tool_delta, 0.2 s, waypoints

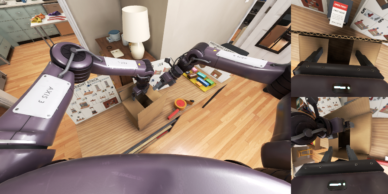R 72 457 398, -62 78 -9, 60 54 59, 45. L -42 581 437, -14 98 15, 74 0 67, 110. Base. Head 0 54. Camera 811, 0 81 58, 100 0 0

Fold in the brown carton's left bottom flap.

R461471494495509500500 L499499502500500500500 B500500500 E499500
